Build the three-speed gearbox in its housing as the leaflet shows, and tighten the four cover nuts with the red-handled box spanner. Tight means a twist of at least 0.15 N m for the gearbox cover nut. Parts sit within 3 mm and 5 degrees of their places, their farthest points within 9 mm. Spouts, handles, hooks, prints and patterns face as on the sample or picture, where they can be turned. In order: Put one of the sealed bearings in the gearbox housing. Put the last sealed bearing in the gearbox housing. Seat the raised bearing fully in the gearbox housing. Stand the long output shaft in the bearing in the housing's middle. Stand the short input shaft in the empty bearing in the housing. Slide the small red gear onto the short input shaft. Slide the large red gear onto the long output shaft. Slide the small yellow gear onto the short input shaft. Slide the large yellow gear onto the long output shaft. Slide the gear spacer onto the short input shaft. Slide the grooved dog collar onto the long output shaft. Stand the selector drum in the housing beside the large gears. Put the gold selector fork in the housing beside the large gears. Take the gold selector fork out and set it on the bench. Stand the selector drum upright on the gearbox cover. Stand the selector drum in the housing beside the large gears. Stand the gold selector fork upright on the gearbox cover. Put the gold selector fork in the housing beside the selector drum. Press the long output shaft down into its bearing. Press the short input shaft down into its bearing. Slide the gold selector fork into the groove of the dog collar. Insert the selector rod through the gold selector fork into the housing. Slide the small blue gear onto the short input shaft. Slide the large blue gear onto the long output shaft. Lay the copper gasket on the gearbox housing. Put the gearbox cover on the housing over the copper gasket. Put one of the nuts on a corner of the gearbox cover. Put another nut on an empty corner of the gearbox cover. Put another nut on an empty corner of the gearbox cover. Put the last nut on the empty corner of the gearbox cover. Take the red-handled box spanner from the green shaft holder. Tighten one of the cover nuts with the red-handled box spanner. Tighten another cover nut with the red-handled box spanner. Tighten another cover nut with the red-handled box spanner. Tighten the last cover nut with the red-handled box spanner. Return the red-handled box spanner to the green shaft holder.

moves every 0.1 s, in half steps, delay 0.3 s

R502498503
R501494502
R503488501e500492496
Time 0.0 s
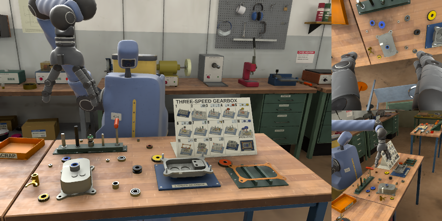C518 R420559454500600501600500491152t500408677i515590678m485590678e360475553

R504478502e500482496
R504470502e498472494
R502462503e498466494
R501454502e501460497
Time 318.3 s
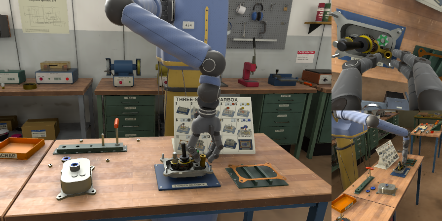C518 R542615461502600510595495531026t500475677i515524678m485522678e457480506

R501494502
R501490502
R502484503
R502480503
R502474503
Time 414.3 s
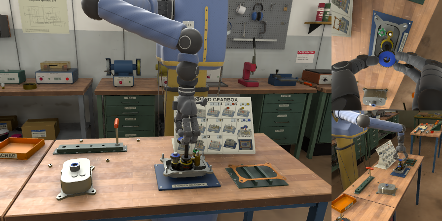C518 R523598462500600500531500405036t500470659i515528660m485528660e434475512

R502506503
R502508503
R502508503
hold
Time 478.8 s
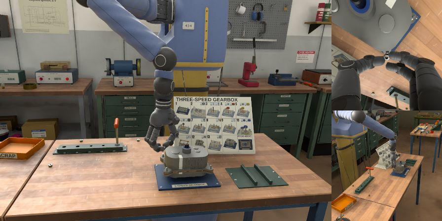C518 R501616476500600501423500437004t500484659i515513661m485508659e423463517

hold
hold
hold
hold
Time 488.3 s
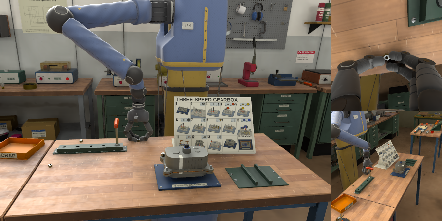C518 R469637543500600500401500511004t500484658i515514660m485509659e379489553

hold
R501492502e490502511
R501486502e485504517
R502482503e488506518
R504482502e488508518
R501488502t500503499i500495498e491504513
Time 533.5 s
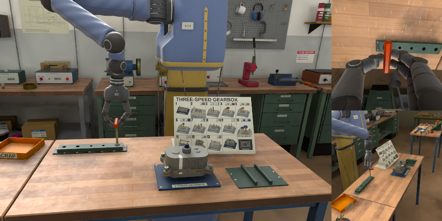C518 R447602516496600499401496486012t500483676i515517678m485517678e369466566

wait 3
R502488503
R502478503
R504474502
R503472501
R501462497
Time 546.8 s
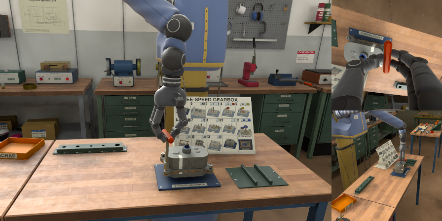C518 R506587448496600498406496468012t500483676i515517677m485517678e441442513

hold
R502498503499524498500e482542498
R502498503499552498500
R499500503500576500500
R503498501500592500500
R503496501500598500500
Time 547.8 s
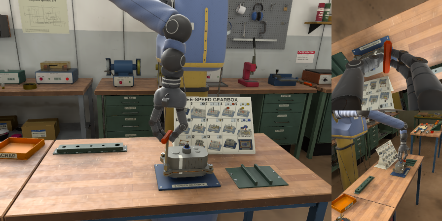C518 R506588448496600501407496537012t500483676i515517677m485517678e436453513

R501498502500604500500e488540500
R501498502500602500500
R500498504502602499500
R500498504502600499500e486532504
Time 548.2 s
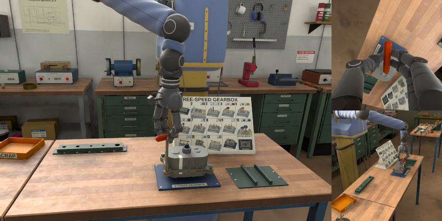C518 R506588448498600504453496588012t500483676i515517677m485517678e433459513

R502498503501600502500
R501496502501598502500
R502496503500598500500
R500496504500598500500
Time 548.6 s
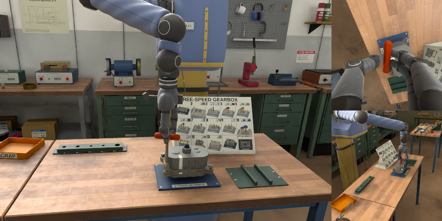C518 R506588448502600505527495596012t500483676i515517678m485517678e429466515

R502498503500598500500
R502496503500598500500e491524504
R503498505502596499500
R502496503502594499500
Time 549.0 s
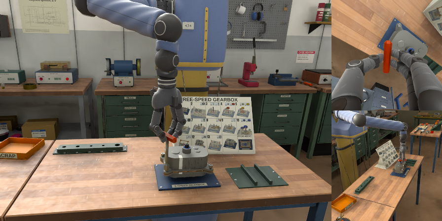C518 R506588448504600503584495554012t500483676i515517678m485517678e425473516

R502496503500594500500
R502496503500594500500e497524502
R502496503500596500500
R502496503500596500500
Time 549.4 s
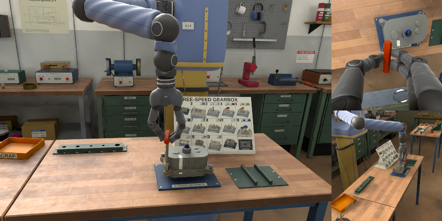C518 R506588448505600500599495485012t500483676i515517678m485517678e422478518

R502498503500594500500e503520501
R504496502502592499500
R504496502502594499500
R504498502500588500500e508514497
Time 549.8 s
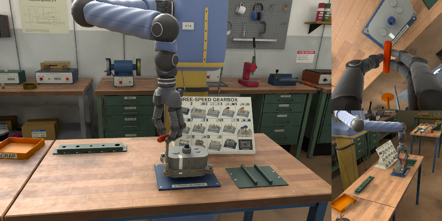C518 R506588448504600497565495424012t500483676i515517678m485517678e421483519

R502498503500566500500e508494495
R502496503500542500500e509480492
R502494503500520500500
hold
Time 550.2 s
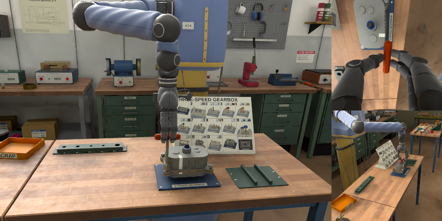C518 R506588448502600496503496400012t500483676i515517678m485517678e422486519

hold
hold
R504486502500492500500e505482497
R504478502499482503500e507472496
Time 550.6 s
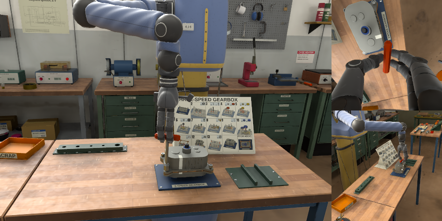C518 R506588448501600496483496401012t500483676i515517678m485517678e422483518

R504482502499468503500e505482497
R502494506500452500500e501492497
R499494503500432500500
R501496502500416500500
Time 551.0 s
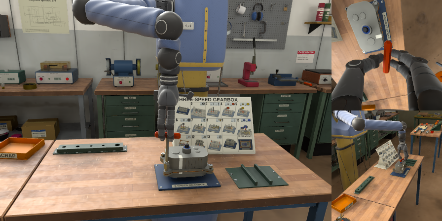C518 R506586448501600496490496401012t500483676i515517678m485517678e423479518

R501498502500406500500e502486496
R501496502500404500500
R501494502500406500500
R500496504500406500500e506480494
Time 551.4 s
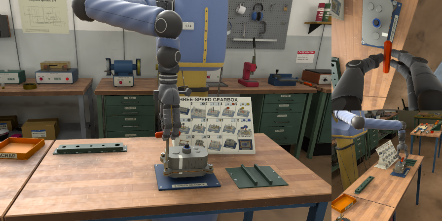C518 R506586448502600496537496407012t500483676i515517678m485517678e422476518

R501496502500406500500
R503496501500404500500
R504498502500404500500e521478491
R503494501500406500500
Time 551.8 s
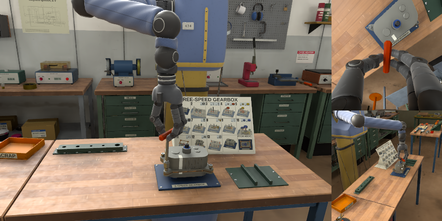C518 R506586448504600499589495454012t500483676i515517678m485517678e422472518

R499494503498404501500
R501492502500402500500
R502496503500400500500e527472490
R504496502500402500500
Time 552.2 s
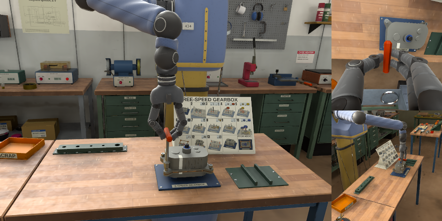C518 R506586448504600502597495523012t500483676i515517678m485517678e425466516

R504496502498402501500
R504496502498400501500e534468490
R503494501498402501500
R502494503500400500500
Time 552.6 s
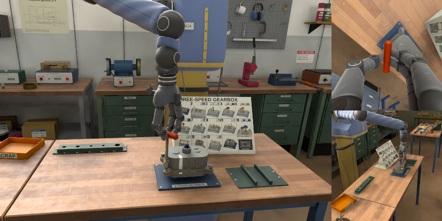C518 R506586448503600504556495583012t500483676i515517678m485517678e430459515

R502496503500396500500
R504496502500396500500e533466493
R504496502498398501500
R504496502498396501500
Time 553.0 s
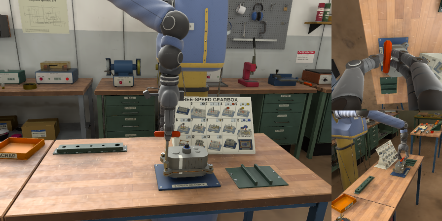C518 R506586448499600504485495599012t500483676i515517678m485517678e435452514

R502496503500394500500
R502494503500394500500e531462499
R502496503498392501500
R502496503498394501500
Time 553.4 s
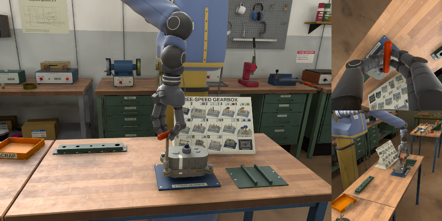C518 R506586448496600502420496560012t500483676i515517678m485517678e441443513

R502496503500414500500e507492500
R502498503500442500500e484524498
R500506504500470500500e478542495
R499510503e484542494
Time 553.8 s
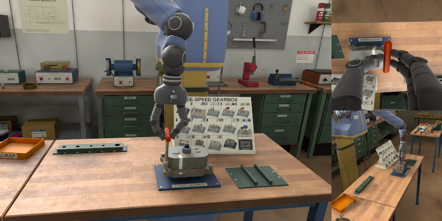C518 R506586448496600499401496484012t500483676i515517678m485517678e446434514

R503506501500498500500
hold
hold
R502494503
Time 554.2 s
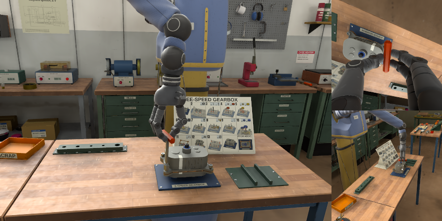C518 R506587448496600498410496457012t500483676i515517678m485517678e442439514

hold
hold
R501498502
R501504502
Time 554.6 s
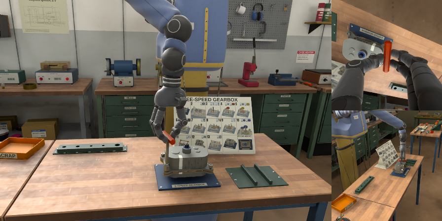C518 R506588448496600498410496457012t500483676i515517678m485517678e442440513

R501506502e495524496
R502508503
R502508503
R502496503
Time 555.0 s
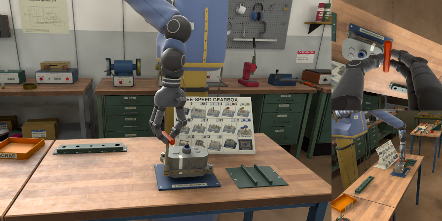C518 R506588448496600498410496457012t500483676i515517678m485517678e442440513

hold
hold
hold
hold
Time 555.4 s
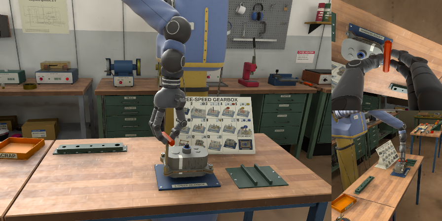C518 R506589448496600498410496457012t500483676i515517678m485517678e441442513

hold
Rt500516493i500487495m500487495
Rt500504499i500497499m500497499
Rt500499500i500501500m500501500
Rt500498500i500502500m500502500
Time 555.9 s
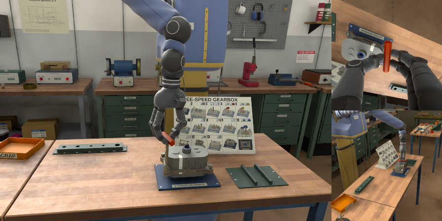C518 R506589448497600498410496457013t500482677i515518678m485517678e441442513

Rt500498500i500502500m500502500
hold
Ri500501500
hold
Ri500499500
Ri500499500
R502498503t500499500
R502502503i500501500e498518497
R502504503e495526496
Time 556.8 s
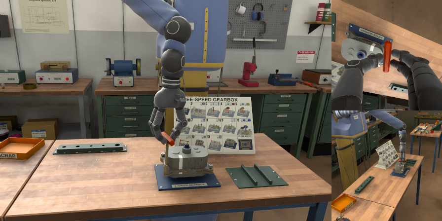C518 R506589448496600498410496457018t500479677i515520678m485520678e441442513

R501502502t500499500
hold
Rm500501500
hold
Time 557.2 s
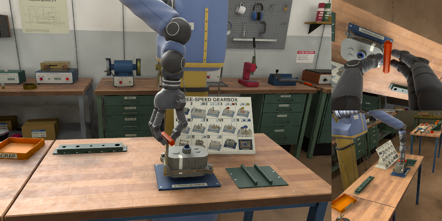C518 R506590448496600498410496457019t500479677i515521678m485520678e440444513

hold
Rt500503500i500499500m500499500
Rt500506500i500495500m500495500
Re492522498
Rt500501500i500495500m500495500
Rt500508497i500495498m500495498
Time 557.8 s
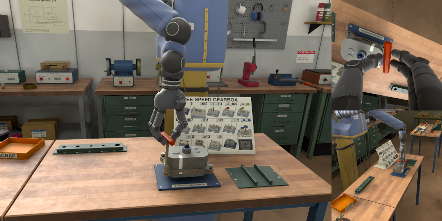C518 R506590448496600498410496457019t500479677i515520678m485521678e440444513

Rt500518492i500489495m500489495
Rt500527487i500482492m500482492
Rt500526487
Rt500526487i500480492m500480492
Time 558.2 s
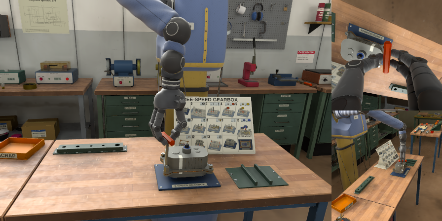C518 R506590448497600498410496457014t500481677i515518678m485518678e439446513

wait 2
R502490503500524500500
R503486505498552501500
R502488503498576501500
R504492502500592500500
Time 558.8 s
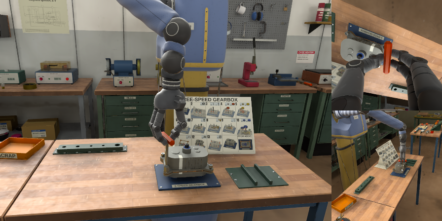C518 R506590448496600498410496457012t500483676i515518678m485518678e439446513

R501496502500600500500
R501498502500602500500
R502498503500604500500e493540497
R501496502500604500500
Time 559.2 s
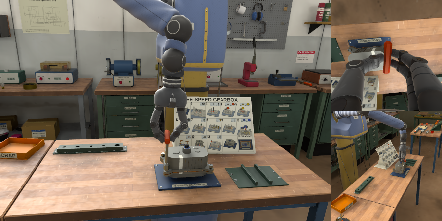C518 R506588448495600499400495508012t500483676i515518678m485518678e437451513

R501498502500602500500
R502496503500600500500e493536500
R502496503500602500500
R501496502500602500500
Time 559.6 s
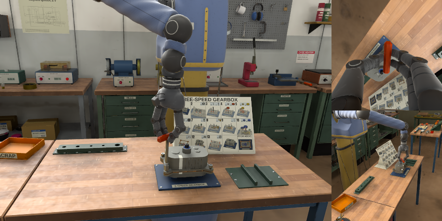C518 R506588448496600503435495576012t500483676i515518678m485518678e434459513

R499498503500600500500
R502498503500598500500e486532504
R502498503500596500500
R502496503500600500500
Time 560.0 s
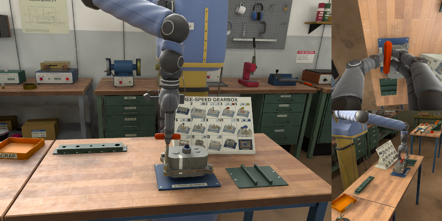C518 R506588448499600505504495600012t500483676i515518678m485518678e431466514

R500496504500598500500
R500496504500598500500e485526507
R501498502500598500500
R502496503500596500500
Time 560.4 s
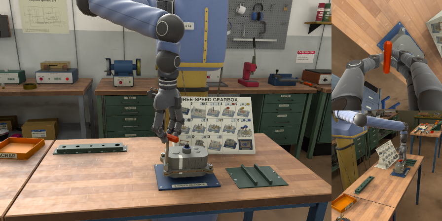C518 R506588448503600504570495571012t500483676i515518678m485518678e427473515

R502498503500594500500
R502498503500594500500e492524505
R502496503500594500500
R502496503500592500500
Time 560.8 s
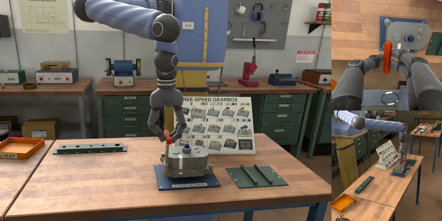C518 R506588448505600502600495506012t500483676i515518678m485518678e423478517

R502496503500594500500
R502496503500596500500e501520502
R502498503500594500500
R502496503500592500500
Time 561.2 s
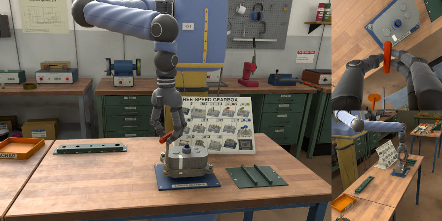C518 R506589448505600498580495440012t500483676i515518678m485518678e421483519

R502496503500588500500e510496493
R504496502500580500500e512460490
R504496502500554500500e514460489
R502496503500524500500
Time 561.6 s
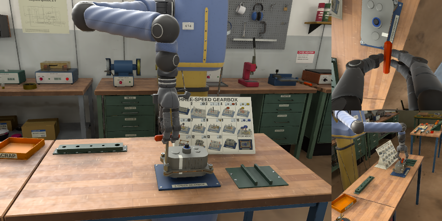C518 R506588448503600496522495403012t500483676i515518678m485518678e421487519

hold
hold
R502494503
R504486502500492500500e505476497
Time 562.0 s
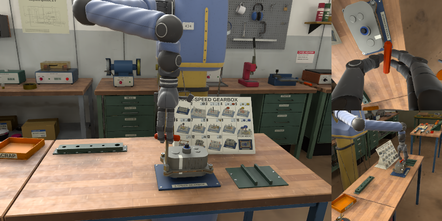C518 R506589448501600495481495402012t500483676i515518678m485518678e422480518

R504478502501482502500
R502480503501468502500t500525488
R502494506500454500500
R499496503500432500500
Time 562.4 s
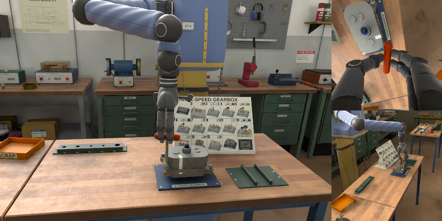C518 R506588448501600495483495401012t500483676i515518678m485518678e422478518

R500496500500414500500e501482497
R503494501500408500500
R502494503500406500500
R501494502500404500500e509480496
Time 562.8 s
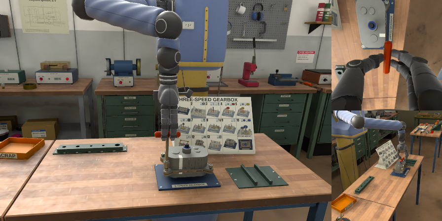C518 R506586448502600496519495402012t500483676i515518678m485518678e422475518

R501496502500404500500
R503496501500406500500e515476493
R502496503500404500500
R504496502500404500500
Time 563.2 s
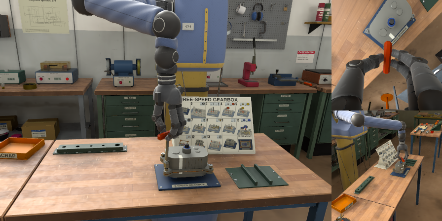C518 R506586448505600498578495438012t500483676i515518678m485518678e422470518

R501496502500406500500e527472490
R501496502500404500500
R504494502500402500500
R502496503500402500500
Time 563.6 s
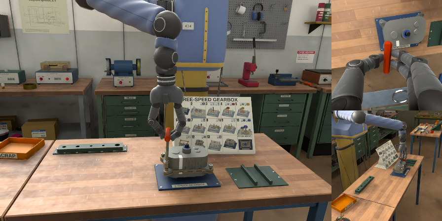C518 R506586448505600502600495504012t500483676i515518678m485518678e425465516

R501496502498402501500e530472490
R504496502498400501500
R504494502500398500500e537464491
R504496502500396500500
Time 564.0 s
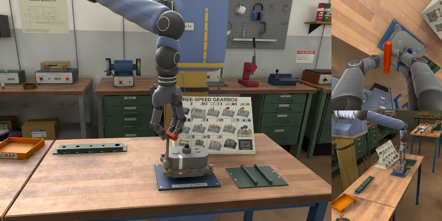C518 R506586448503600505572494569012t500483676i515518678m485518678e430458515

R504496502500398500500
R502496503500398500500e534466494
R502494503498396501500
R502494503498394501500
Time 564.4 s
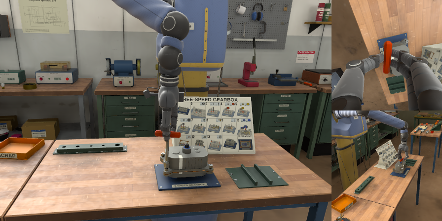C518 R506586448499600505504495600012t500483676i515518678m485518678e437449513

R504496502500390500500
R502496503500392500500e533462500
R502496503500394500500
R502496503500394500500
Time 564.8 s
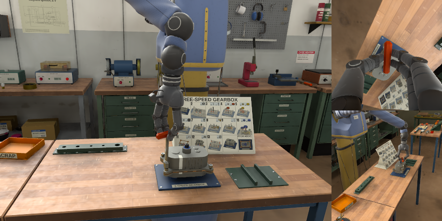C518 R506586448496600503433495574012t500483676i515518678m485518678e444441513

R502496503500396500500
R501496502500418500500e501494502
R502498503500448500500e477526498
R499506503500476500500e473538496
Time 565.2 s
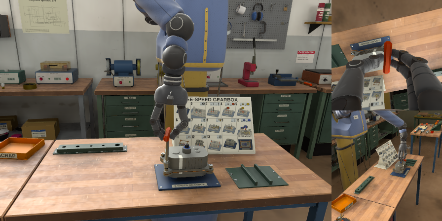C518 R506586448495600500400495502012t500483676i515518678m485518678e450432513

R501510502499492498500
R504506502e494524494
Re500516496
hold
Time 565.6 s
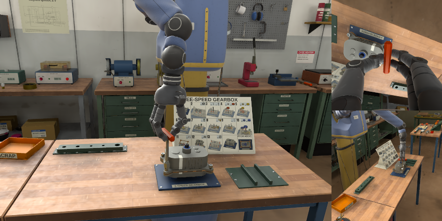C518 R506587448496600497409495460012t500483676i515518678m485518678e447433514

hold
R502498503500526500500e487534494
R501500502500554500500
R498500501500580500500
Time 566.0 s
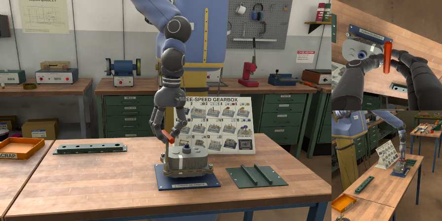C518 R506588448496600497409496459012t500483676i515518678m485518678e446435514

R501498502500596500500
R504498502500606500500
R502498503500608500500
R501496502500606500500e488544496
